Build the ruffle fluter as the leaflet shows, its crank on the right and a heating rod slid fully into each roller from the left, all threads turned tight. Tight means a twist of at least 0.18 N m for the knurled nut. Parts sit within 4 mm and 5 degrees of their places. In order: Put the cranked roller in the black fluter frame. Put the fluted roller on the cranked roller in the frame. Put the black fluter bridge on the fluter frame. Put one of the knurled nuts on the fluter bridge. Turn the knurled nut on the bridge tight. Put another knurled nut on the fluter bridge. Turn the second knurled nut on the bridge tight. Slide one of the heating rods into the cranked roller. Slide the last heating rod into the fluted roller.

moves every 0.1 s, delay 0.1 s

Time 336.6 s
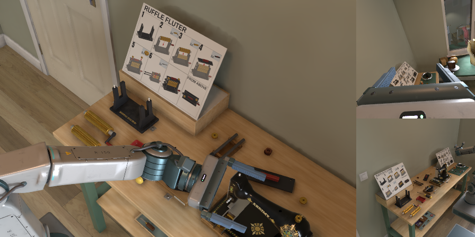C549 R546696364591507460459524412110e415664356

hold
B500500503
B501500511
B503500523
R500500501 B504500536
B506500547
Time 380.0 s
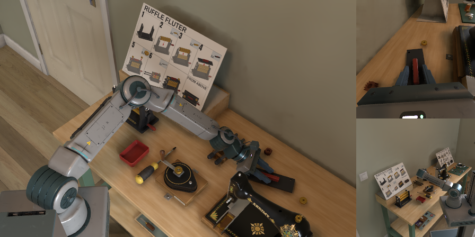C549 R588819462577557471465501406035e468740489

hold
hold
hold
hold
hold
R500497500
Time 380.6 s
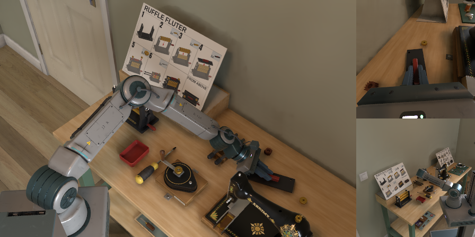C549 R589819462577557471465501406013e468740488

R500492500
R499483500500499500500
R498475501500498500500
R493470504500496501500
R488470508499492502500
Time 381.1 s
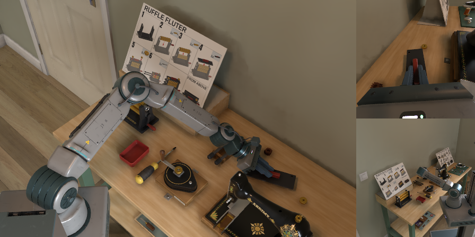C549 R588812462577557473467500406013e468734487

R481471512499488503500
R476473515499484503500
R473474517498482502500
R471474517498481501500
R470474518497480500500e474470495
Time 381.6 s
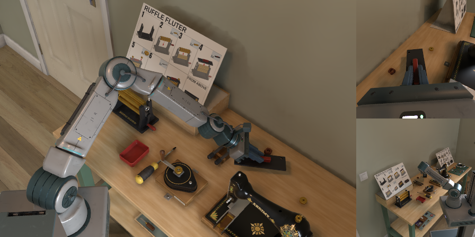C549 R577799469579560492492497400013e459715484

R469473517497480498500e472473495
R468473518497481497500e470477497
R467472519497481497500
R466471519496481497500
R465472518496481497500
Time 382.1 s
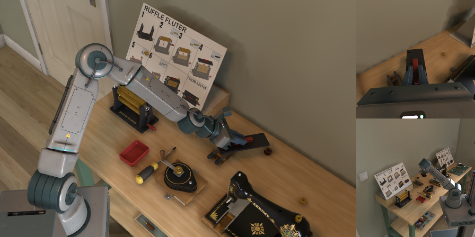C549 R560785479579558517527491404013e444701482

R464473518496480498500
R465474518496480499500
R467474517497480499500
R467475517499480499500
R467476516499479500500
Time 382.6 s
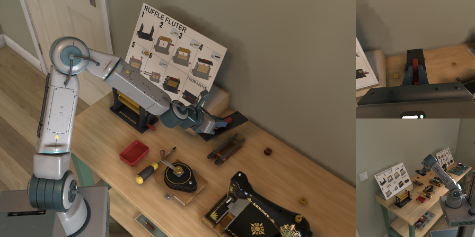C549 R542772488571558540558484420013e431687471

R468477515499479500500
R470479514500480500500
R469482514501480501500
R468485514501480501500
R468489513500480500500
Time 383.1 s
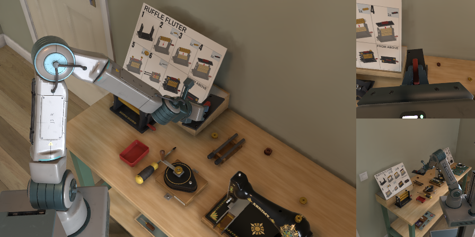C549 R525763496551559562583485446013e427674453

R467495513500479500500
R466501513500479500500
R465505512500480500500
R464508512499480500500
R464510511498480500500
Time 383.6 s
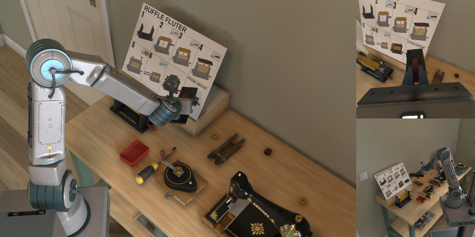C549 R508763502526560576597485479013e427670445

R466511509498480501500
R467511508497480502500
R468510507497480502500
R469509507497480503500
R470509506498481504500
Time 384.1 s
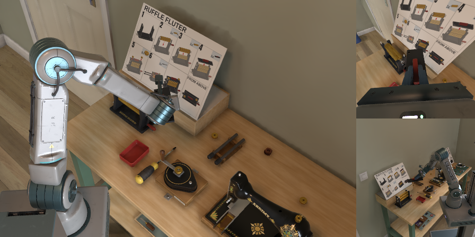C549 R490769507496564577598488516013e428672448

R471509505498481504500
R471508505499480504500e505511518
R471508504500480505500
R472509504501481505500
R472510503502481506500
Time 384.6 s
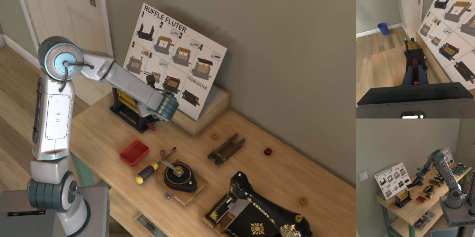C549 R475774509465564568587496549013e430676456

R472510503503482506500
R476510503503484506500
R481508502503487505500
R487506500502491503500
R492503500502495502500
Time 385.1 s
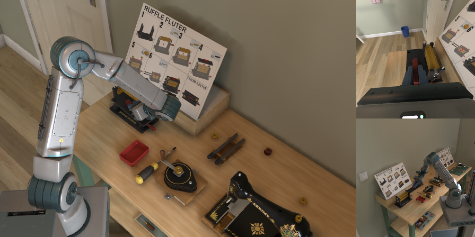C549 R463779511441557558570500571013e435683465

R497501500501498501500
R499500500
hold
hold
hold
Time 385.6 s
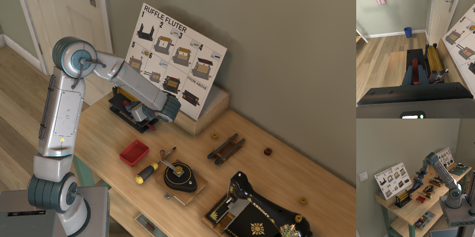C549 R461780511439556556568500573013e436684466

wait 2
R500499504
R500499510
R498500520
R497501528e496509513
R497502537500499500500
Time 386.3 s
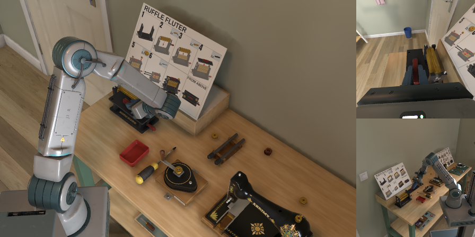C549 R461780515439556556568500573013e436685468

R497502543
R497502545
R496502542
R496505533
R498508522
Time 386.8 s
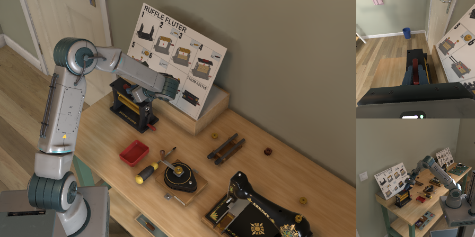C549 R459782536438556555567501574013e434692476

R500509510
R501509503
R501508500
R500506499
R500504499
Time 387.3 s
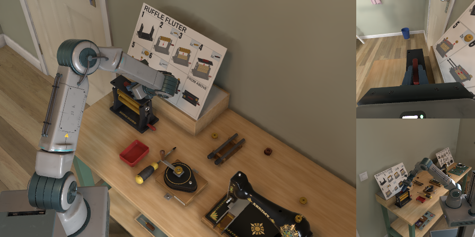C549 R459786542439556556567500574013e435696480

hold
R500500500
hold
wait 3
R500500499
R500502499
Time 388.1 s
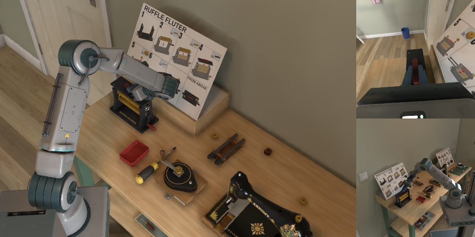C549 R459788542439556556567500574013e435697481

R500504499
R500506500e500506505
R500505499
R500504499
hold
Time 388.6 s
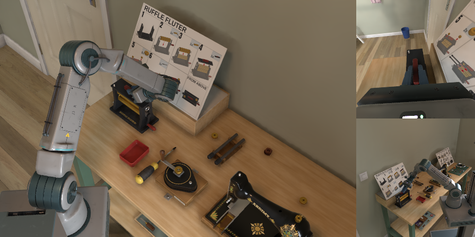C549 R459791542439556556567500574013e435699482

hold
R500500500
hold
R500501500501500501519
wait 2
R500500500500500500500
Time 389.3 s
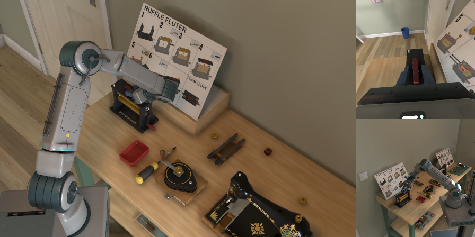C549 R459791542439556556567500574032e435699483

hold
hold
R502497498
R505494495
R511490491
R515488488500502499500
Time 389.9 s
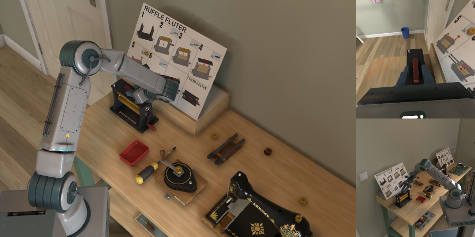C549 R460790541439556556567500574032e435698482

R519487487500505498500
R520488487501509496500
R521491490501513494500
R521493492501516493512
R520495493502517492500
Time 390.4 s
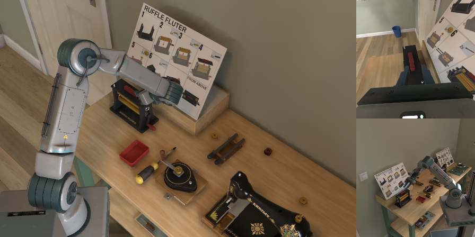C549 R470784535452559565577494563032e436692476

R520496492502518492500
R520497492502519493500e487488489
R522498491502519493500
R523500490502519494500
R525500488502519495500
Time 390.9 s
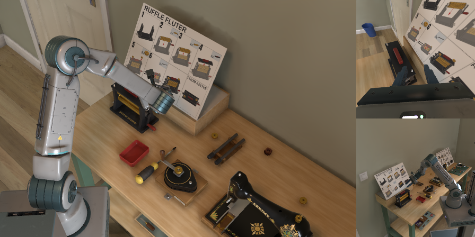C549 R481782531483560578592482534044e430686470

R529501485502520496500
R533502482502520498500
R536504478501520500500
R539505476501520501500
R539505476501520502500
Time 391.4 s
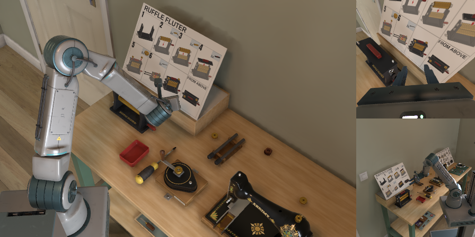C549 R497784521513558580597478500044e430684468

R540505475501520503500
R541506475501520504500
R542507474501519505500
R542510474501516508500
R541515474502513510500
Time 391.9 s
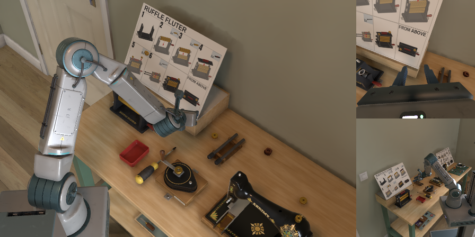C549 R518787508535559573593485467044e437687469

R538525481502509509500
R532534490502506508500
R525542502501504505500
R520545510501502503500
R514541515501501501500
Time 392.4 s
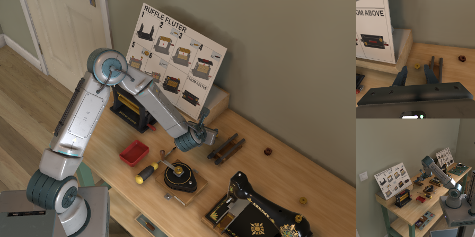C549 R535803503536562570589499454044e454699475

R509534516
R505522512
R503513507
R502505503
hold
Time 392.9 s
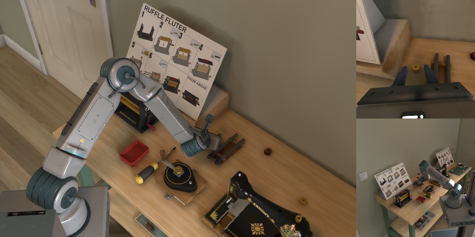C549 R539816509536561570589500454044e461713481

R500500501
hold
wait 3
R502507506
R505514511
R506517513
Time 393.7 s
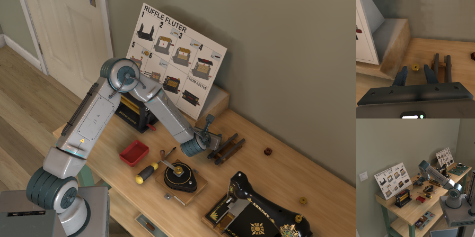C549 R539817510536561570589500454044e462715482

R505514510
R503510506
R502506504
R501503502
hold
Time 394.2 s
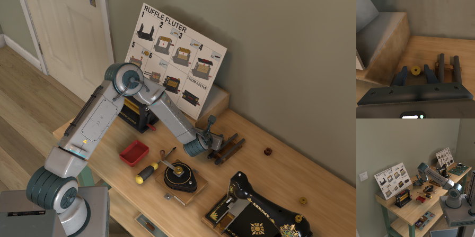C549 R542824515536561570589500454044e464721485

hold
R500500500500500500460
R500500500500500500460
R500500500500500500460
R500500500500500500490
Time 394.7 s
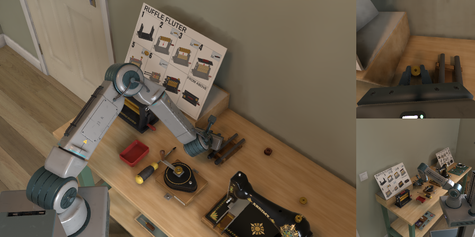C549 R542824515536561570589500454024e464721485

R500499500500500500490
R500499500500500500490
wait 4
R500497499
R500492499
R499484499
